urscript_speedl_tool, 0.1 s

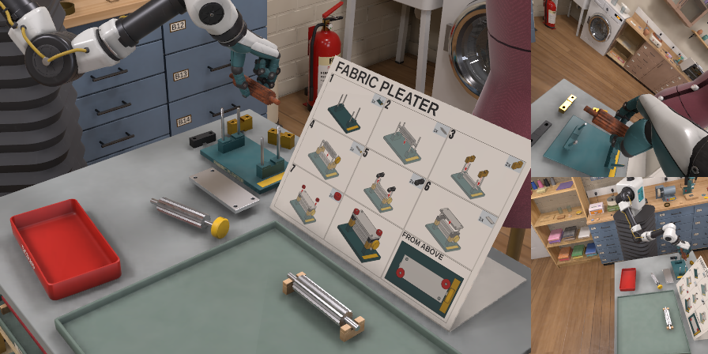R -26 624 1349, 0 100 0, 81 0 59, 20, tips 15 30 124, 23 65 125, 6 65 125, -10 43 56, -22 42 51. Base. Camera 786, 0 52 85, 100 0 0

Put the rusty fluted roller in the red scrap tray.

speedl(in_tool([0.000, 0.000, 0.000, 0.00, 0.00, 0.00]), a=5)
rq_move(240)
set_thumb([0.000, 0.000, 0.000])
set_index([0.000, 0.000, 0.000])
set_middle([0.000, 0.000, 0.000])
set_ring([0.000, 0.000, 0.000])
set_little([0.000, 0.000, 0.000])
set_base([-0.147, -0.112, 0.02])
